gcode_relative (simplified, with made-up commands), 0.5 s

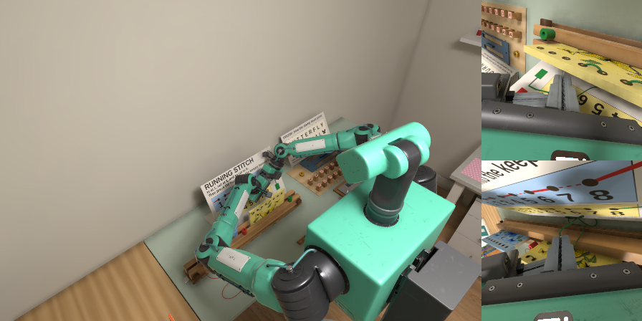R 661 -166 140, -1 61 -79, 0 -79 -61, 2. L 621 -159 140, 0 -61 -79, 0 79 -61, 3. Base. Camera -138 554 1279, 60 -45 -66, -63 -77 -5

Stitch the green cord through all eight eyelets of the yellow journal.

T1 G91 G1 X0.0 Y0.0 Z0.0 A0.0 B0.0 C0.0 S0.0
T2 G91 G1 X0.0 Y-0.2 Z0.8 A0.0 B0.2 C-0.1 S17.6
